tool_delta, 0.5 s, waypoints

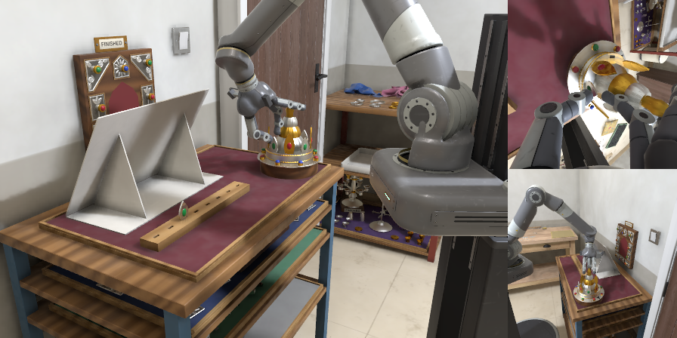R 48 346 1275, 36 87 33, 66 -49 57, 14, tips 0 -11 175, 30 126 155, 0 27 178, -30 127 155. Base. Camera 486, 0 34 94, 100 0 0

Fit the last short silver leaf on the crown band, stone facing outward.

R468446416501524456499t500500500i500499500m500500500r500500500 B500500500
